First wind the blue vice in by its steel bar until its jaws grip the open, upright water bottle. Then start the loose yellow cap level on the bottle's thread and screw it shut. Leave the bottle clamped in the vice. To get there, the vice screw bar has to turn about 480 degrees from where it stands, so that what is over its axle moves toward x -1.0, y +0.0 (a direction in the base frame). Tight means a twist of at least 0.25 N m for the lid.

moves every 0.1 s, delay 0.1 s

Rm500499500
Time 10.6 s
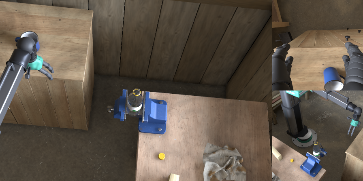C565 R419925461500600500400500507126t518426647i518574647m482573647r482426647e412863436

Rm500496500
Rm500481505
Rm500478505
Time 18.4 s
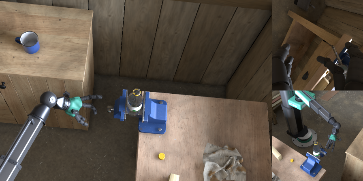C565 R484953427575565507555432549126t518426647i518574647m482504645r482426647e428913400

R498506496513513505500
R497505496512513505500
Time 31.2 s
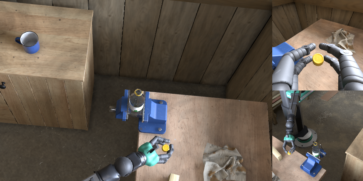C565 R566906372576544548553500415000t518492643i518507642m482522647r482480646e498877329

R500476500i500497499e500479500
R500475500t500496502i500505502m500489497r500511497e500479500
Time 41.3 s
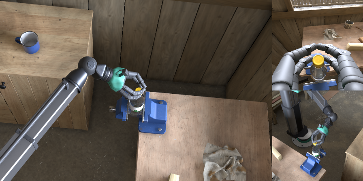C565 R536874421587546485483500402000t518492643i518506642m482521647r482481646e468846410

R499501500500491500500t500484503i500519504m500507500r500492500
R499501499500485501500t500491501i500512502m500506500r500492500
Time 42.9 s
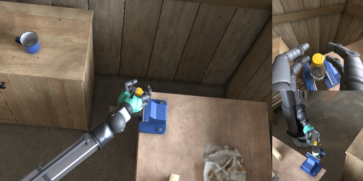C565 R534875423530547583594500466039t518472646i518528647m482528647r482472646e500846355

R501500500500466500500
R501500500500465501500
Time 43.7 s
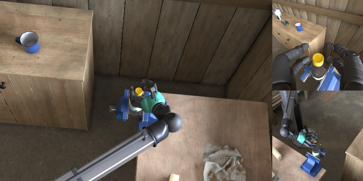C565 R533874422448546572581500559039t518472646i518528647m482528647r482472646e544846364

R501501501499478500500
R500500501499487500500
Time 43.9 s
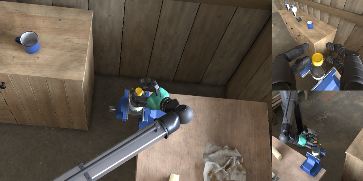C565 R533875422431547556563500578039t518472646i518528647m482528647r482472646e556846375

hold
R500500500500499500500
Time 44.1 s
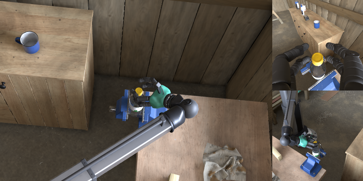C565 R533875422427547550557500582039t518472646i518528647m482528647r482472646e557846377

R500500500
hold
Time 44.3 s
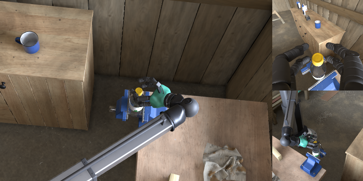C565 R533875422427547550556500583039t518472646i518528647m482528647r482472646e557846377

hold
R500500500500502500500t500505500i500494500m500494500r500505500
R500500500500503500500t500512500i500488500m500488500r500512500
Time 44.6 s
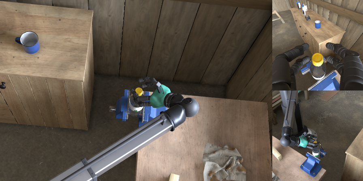C565 R533875422427547550556500583039t518472646i518528647m482528647r482472646e557846377

R500500500500503500500t500512500i500488500m500488500
R500500500500504500500t500501499i500497499m500497499r500502499
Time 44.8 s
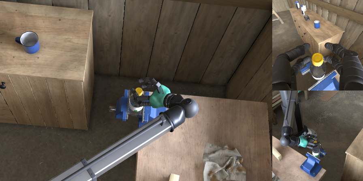C565 R533875422428547552559500581024t518480647i518520647m482522647r482477647e556846376

R499500500500506500500t500501498i500495497m500493497r500507497
R499500500500508500500t500505497i500489495m500486494r500515494
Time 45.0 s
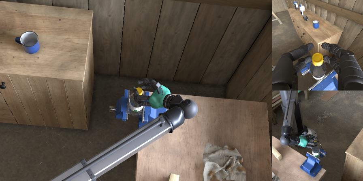C565 R533875422430547554561500579020t518482646i518517646m482521647r482477647e555846374

R499500499500513500500t500510496i500485493m500481492r500519493
R499500499500518500500i500489495
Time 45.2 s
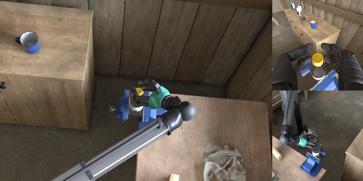C565 R533875422434547559567500574009t518486644i518511643m482520646r482478646e551846370

R499500498500522500500t500503499i500495498m500482493
R499500499500526500500i500499500
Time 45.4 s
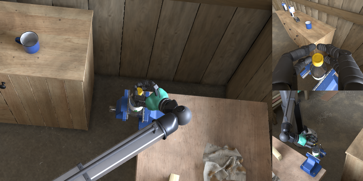C565 R533875422444547568577500563000t518490642i518504640m482520646r482479646e545846365

R498500499500528500500
R498500499500529500500
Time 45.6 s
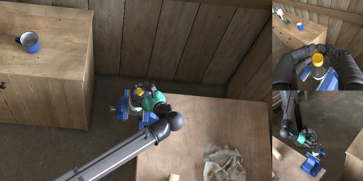C565 R533875422459547578589500546000t518490642i518504640m482520646r482479646e535846359

R498500499500529500500
R498500499500528500500
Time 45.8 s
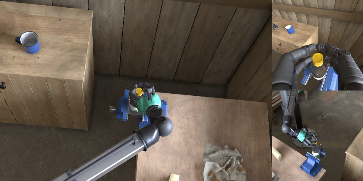C565 R533875422477547585597500526000t518490643i518504640m482520646r482479646e524846355

R498500499500528500500
R498500500500528500500
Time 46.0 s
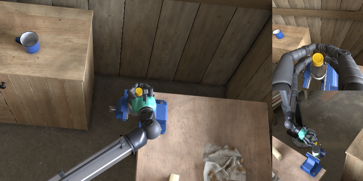C565 R534875422496547588600501505000t518490643i518504640m482520646r482479646e513846353

R498501500499528499500
R498501500499528500500
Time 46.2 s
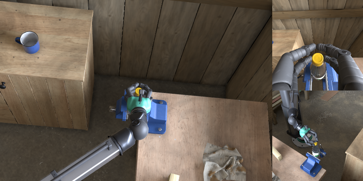C565 R534875422510547588599501489000t518490643i518504640m482520646r482479646e508846353

R498500500500527500500
R498501501500526500500
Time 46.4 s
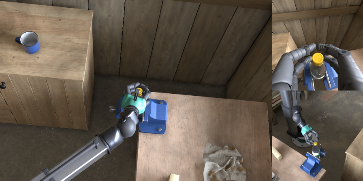C565 R534875422532547582593500463000t518490643i518504640m482520646r482479646e493846356

R498501501499525500500
R498501501499523500500
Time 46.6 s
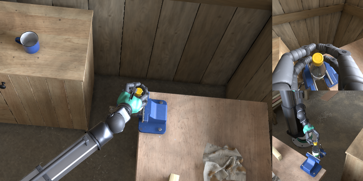C565 R534875422544547576587501450000t518490643i518504640m482520646r482479646e489846358

R498500501500522500500
R499500501500522500500
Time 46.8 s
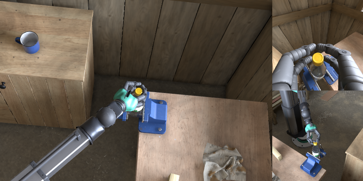C565 R534875422557547567577500436000t518490643i518504640m482521646r482479646e482846363

R499501501499522500500
R499501501499523500500
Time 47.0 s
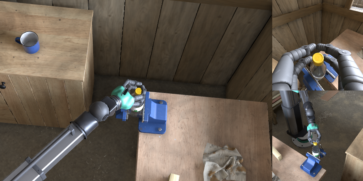C565 R534875422569547555562500422000t518490643i518504640m482521647r482480645e474846371

R499501501499523500500
R500501501500523500500
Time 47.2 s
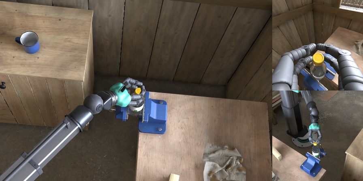C565 R534875422575547546552500415000t518490643i518504640m482522647r482481645e472846374

R500501501500524500500
R500500500499523500500
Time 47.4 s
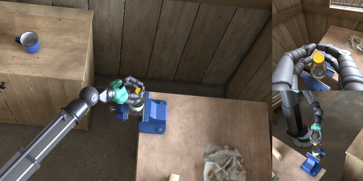C565 R534875422583547530534501406000t518490643i518504640m482523647r482481644e468846386

R500500500500519500500
R502500500500515500500
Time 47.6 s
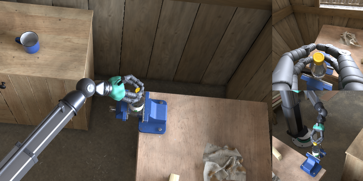C565 R534875422587547516519500402000t518490643i518504640m482523647r482482644e466846392

R502500500499510500500
hold
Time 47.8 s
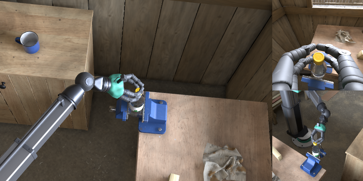C565 R534875422588547508509500400000t518490643i518504640m482523647r482482644e466846396

R501500499500501500500
hold
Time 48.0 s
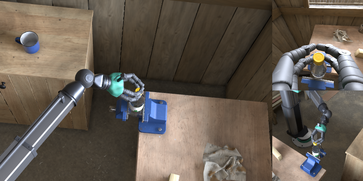C565 R534875422588547507508500400000t518490643i518504640m482523647r482482644e466846397

hold
Rt500499500i500501500m500481492r500513496
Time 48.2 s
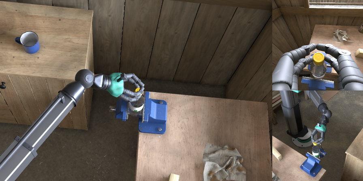C565 R534875422588547507508500400000t518490643i518504640m482523647r482482644e466846396

R500499499t500489503i500513505m500493497r500501501
R500499499500500499500t500472504i500532506m500513499r500482503
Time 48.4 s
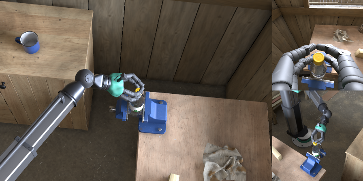C565 R534875421588547507508500400000t518489643i518505641m482523647r482481644e466846396

R499498499t500466503i500540505m500525499r500472502
R496497500500499498500t500475501i500531502m500526500r500473501
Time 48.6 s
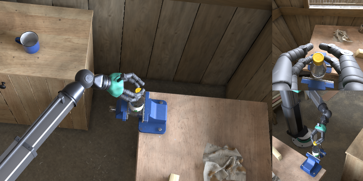C565 R534875421588547507508500400024t518477646i518517645m482524647r482477646e466846396

R492495500500497497500m500516500r500484500
R486491499500495495500m500506500r500494500
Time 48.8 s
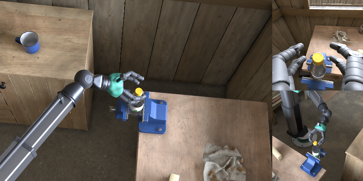C565 R533874421589545508509500400074t518454647i518544647m482545647r482455647e464846395

R480488498501492494500m500501500
R473487498502490493500
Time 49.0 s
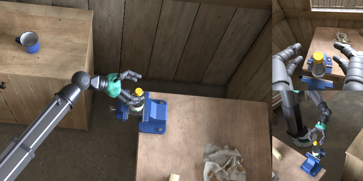C565 R530871421590542513514500401079t518453647i518547647m482548647r482452647e459846391

R468486496501488493500
R464487496501487493500
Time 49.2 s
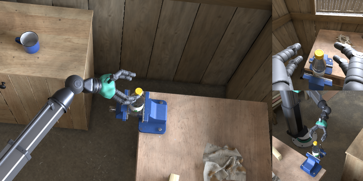C565 R523868421591537521522500402079t518452647i518548647m482548647r482452647e452846385

R464489496502487495500
R471493497502489496500
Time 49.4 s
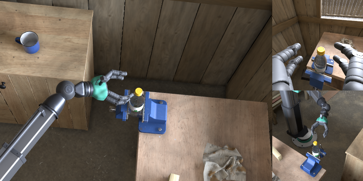C565 R517866420590533528530500404079t518452647i518548647m482548647r482452647e448846382

R479495498501492498500
R490498499500496499500
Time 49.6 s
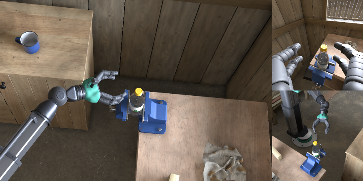C565 R509864419588530537539500408079t518452647i518548647m482548647r482452647e441846374

R497500500
hold
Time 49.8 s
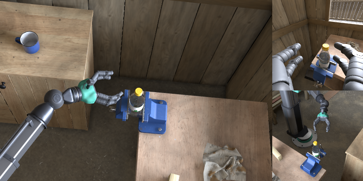C565 R507864419587529539541500409079t518452647i518548647m482548647r482452647e440846374

hold
hold
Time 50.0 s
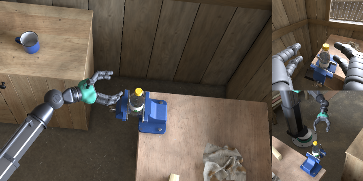C565 R507864419587529539541500409079t518452647i518548647m482548647r482452647e440846374

hold
hold
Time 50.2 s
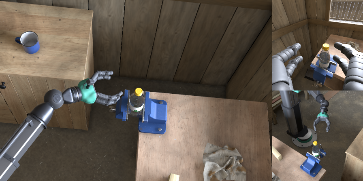C565 R507864419587529539541500409079t518452647i518548647m482548647r482452647e440846374

hold
hold
